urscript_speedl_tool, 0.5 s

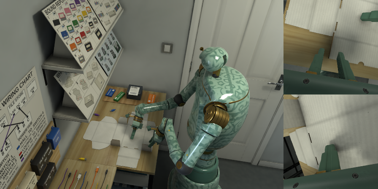R -3 1359 1274, -28 77 -57, 13 62 77, 0. L 119 1293 1162, -42 91 6, 17 2 99, 30. Base. Camera 1375, 3 61 79, 100 -5 0

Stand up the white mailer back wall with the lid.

speedl(in_tool([-0.001, 0.005, 0.005, 0.00, 0.00, 0.00]), a=5) # right
rq_move(254) # right
speedl(in_tool([0.000, 0.002, 0.045, 0.00, 0.00, 0.00]), a=5) # left
rq_move(211) # left
set_base([0.000, 0.000, 0.000])
